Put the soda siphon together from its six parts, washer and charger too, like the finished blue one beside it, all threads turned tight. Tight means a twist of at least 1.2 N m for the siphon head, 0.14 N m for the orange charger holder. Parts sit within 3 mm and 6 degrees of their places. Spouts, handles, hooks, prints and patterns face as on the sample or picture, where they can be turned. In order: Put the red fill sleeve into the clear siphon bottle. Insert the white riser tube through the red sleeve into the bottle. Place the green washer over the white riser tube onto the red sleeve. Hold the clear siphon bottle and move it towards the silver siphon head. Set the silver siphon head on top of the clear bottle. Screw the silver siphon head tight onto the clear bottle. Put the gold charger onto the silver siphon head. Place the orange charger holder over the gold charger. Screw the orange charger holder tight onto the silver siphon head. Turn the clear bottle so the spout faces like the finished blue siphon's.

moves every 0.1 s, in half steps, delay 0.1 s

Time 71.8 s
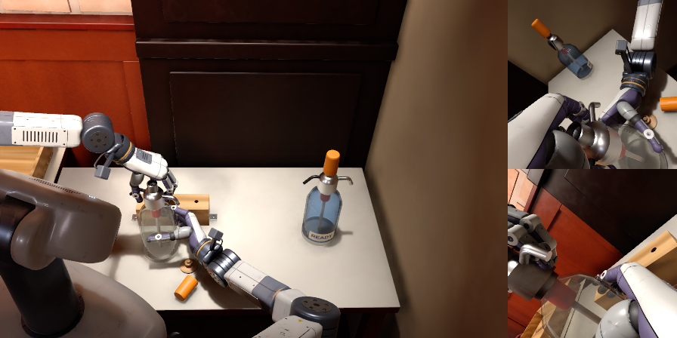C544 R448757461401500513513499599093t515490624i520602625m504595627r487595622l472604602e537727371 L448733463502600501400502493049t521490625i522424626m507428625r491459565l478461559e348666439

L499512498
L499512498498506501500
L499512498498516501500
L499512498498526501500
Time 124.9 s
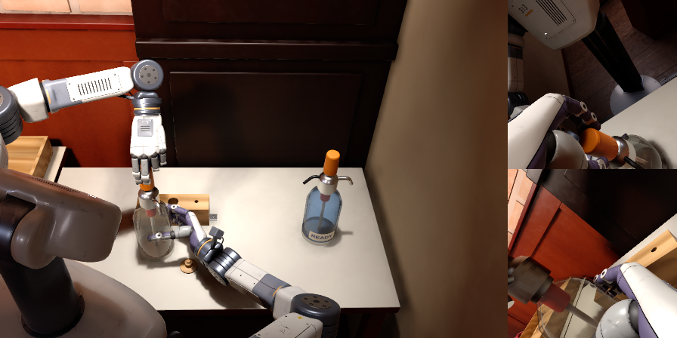C544 R448757461401500511511500599089t515492624i521597627m504595626r488596623l472604602e537726372 L444712462500600500493500600032t515476625i524430626m506429625r490460566l479461559e376663449

Lt500495500i500501500m500499500
Lt500495500
Lt501494498i499505499m500504499
Lt501484495i498513497m499510497r500500497l500500498
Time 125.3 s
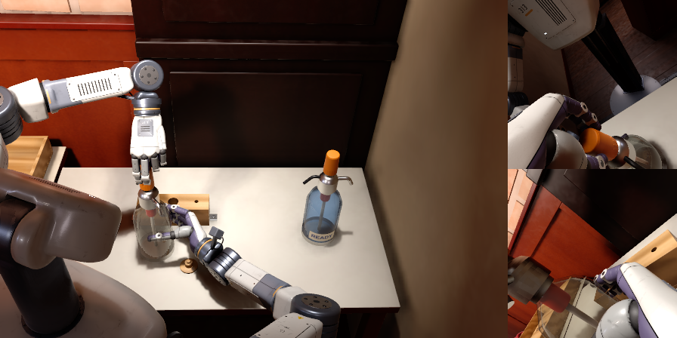C544 R448757461401500511511500599089t515492624i521597627m504595626r488596623l472604602e537726372 L444712462500600500493500600029t515473625i524430626m507428625r490460566l479461559e376663449

L500500500t502480493i498515496m499511496
Lm500510497r500500497l501500497
Lt502479493r500500497
Rt500527503i499495501r500494501 Lr500500497l501499498
L500500500500504500500r500500497l500500498
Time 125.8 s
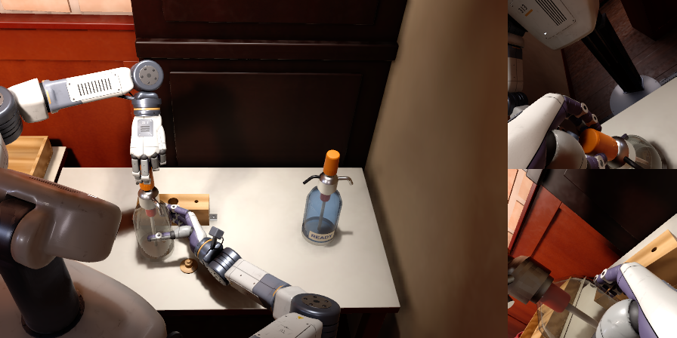C544 R448757461401500511511500599089t515492624i521597627m504595626r488596623l472604602e537726372 L444712462500600500493500600026t515472624i524432625m506431625r490460562l479461556e376663449

L500500500500516500500r500500497l500500498
L501500502500528500500
L501500502500534500500t502478493i498514496m499510497r500499497l500499498e524494501
L500500500500536500500t501475491i498515495m499511496l500499498
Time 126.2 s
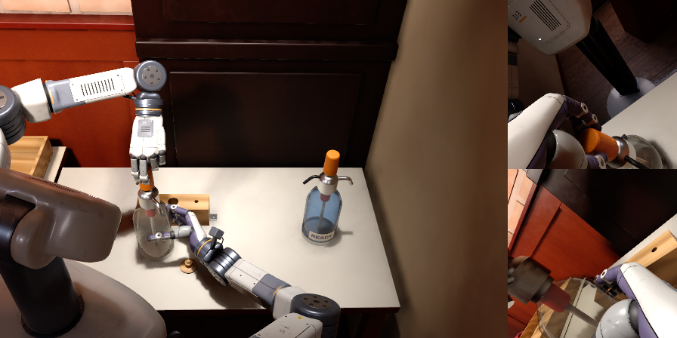C544 R448757461401500511511500599089t515492624i521597627m504595626r487596623l472604602e537726372 L444712462500600500503500600025t517472624i524432625m506431625r490460559l479461554e379664449

L500500500501536502500t499472490i498517495m500511496
L500500500500534500500t498470489i498518495m500511496r500499499l500499499
L500500500500522500500t496471489l500499499
L498500501500510500500t495471488r499499499
